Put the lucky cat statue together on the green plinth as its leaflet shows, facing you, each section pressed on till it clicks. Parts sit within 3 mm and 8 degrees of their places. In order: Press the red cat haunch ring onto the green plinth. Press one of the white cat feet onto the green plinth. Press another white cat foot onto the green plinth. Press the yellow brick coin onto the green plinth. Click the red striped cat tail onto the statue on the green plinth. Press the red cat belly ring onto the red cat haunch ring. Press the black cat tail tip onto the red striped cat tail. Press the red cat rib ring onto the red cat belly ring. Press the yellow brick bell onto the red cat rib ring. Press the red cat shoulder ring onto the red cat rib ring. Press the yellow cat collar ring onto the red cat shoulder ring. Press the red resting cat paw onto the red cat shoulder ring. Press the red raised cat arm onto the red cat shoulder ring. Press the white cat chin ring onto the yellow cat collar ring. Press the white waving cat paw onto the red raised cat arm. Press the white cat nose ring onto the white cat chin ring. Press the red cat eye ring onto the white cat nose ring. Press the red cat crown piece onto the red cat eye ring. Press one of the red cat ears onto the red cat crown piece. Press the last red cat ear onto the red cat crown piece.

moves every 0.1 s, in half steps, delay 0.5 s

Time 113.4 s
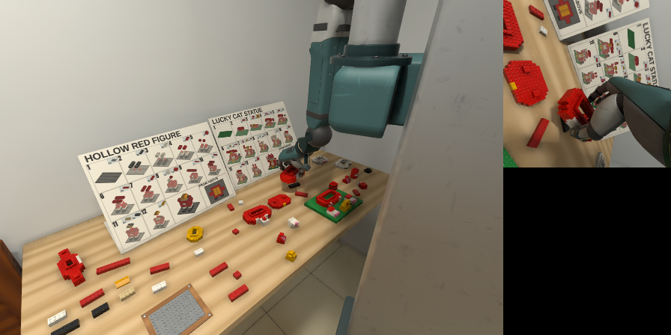C527 R539605445525592532422499562036t515512624i516581625m506544563e552467410

R545536471497512501500
R524538484
R510526496500502500500
R504510500
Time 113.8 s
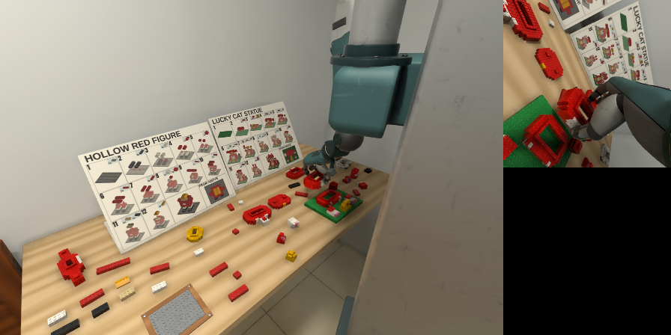C527 R558604431527593525432500573036t515512624i516581625m506544563e562467414

hold
hold
R502504501
R501508503
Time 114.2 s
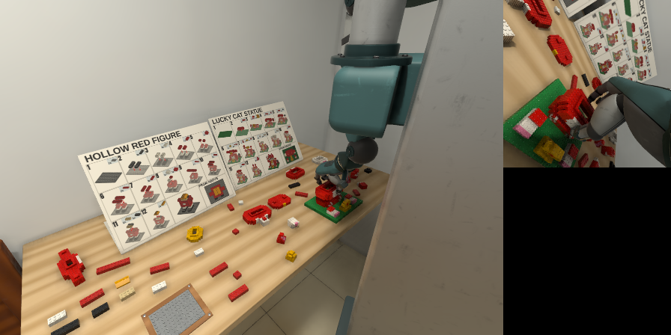C527 R564611427528593523436501577036t515512624i516581625m506544563e566475415

R502508501
R500506500
R500508500
R500508500
R500506500
